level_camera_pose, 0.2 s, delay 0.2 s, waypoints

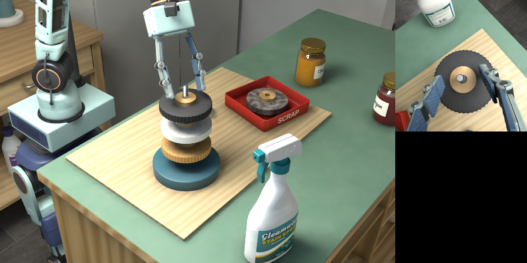R -27 588 971, 23 87 -44, -89 0 -45, 65. Base. Camera 842, 0 59 80, 100 0 0
R493647493523587456411500455065 B500500500

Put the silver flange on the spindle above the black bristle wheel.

R495638504523587456411500454065
